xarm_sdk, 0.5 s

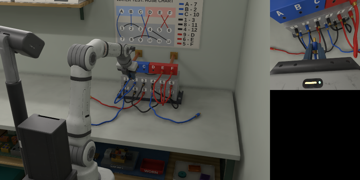R 625 -35 1062, 52 -6 -85, -12 -99 0, 15. Base. Camera -847 -580 1739, 85 30 -44, 33 -94 -1
arm.set_servo_cartesian([625.0, -35.4, 1062.2, -180.0, -31.3, -6.8])
arm.set_gripper_position(117)
base.move(0.0, 0.0, 0.0)

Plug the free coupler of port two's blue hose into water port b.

arm.set_servo_cartesian([696.3, -18.5, 1065.0, -179.9, -31.5, 6.1])
arm.set_gripper_position(0)
